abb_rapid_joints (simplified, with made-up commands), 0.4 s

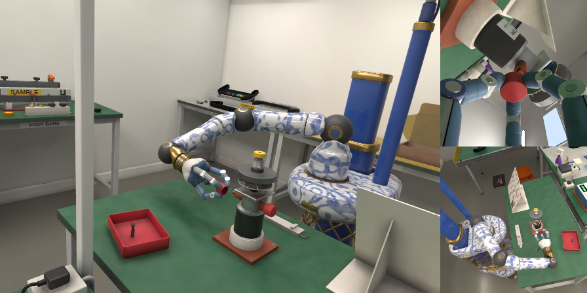R joints 70 91 67 67 0 91 -122, 506 -112 874, -1 99 -13, -18 12 98, 23, tips 0 -19 146, 17 10 146, -17 10 145. Torso joints 477. Base. Camera 1114 425 1225, -71 -65 -27, -70 71 12
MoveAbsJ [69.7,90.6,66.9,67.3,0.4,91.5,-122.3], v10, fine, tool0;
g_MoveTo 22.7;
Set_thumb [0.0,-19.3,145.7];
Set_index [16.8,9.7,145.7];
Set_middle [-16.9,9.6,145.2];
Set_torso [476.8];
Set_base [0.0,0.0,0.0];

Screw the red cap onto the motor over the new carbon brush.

MoveAbsJ [69.3,94.3,67.9,64.6,3.6,95.0,-122.5], v40, fine, tool0;
g_MoveTo 7.4;
Set_thumb [0.0,-3.8,138.2];
Set_index [-1.2,-1.3,134.7];
Set_middle [1.6,-0.9,134.7];
